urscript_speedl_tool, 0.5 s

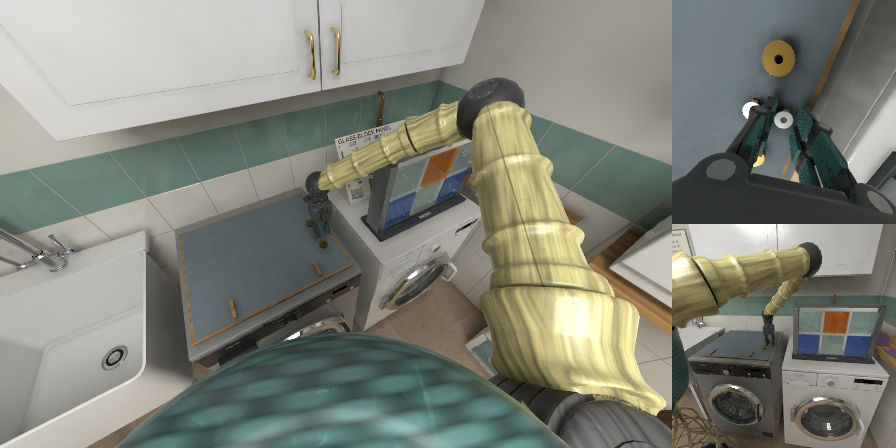R -59 702 600, 0 100 0, 87 0 50, 27. Base. Head -8 48. Camera 1589, 0 75 67, 100 0 0

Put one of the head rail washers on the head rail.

speedl(in_tool([0.000, 0.000, 0.002, 0.00, 0.00, 0.00]), a=5)
rq_move(227)
set_base([0.000, 0.000, 0.000])
set_head([0.00, 0.00])
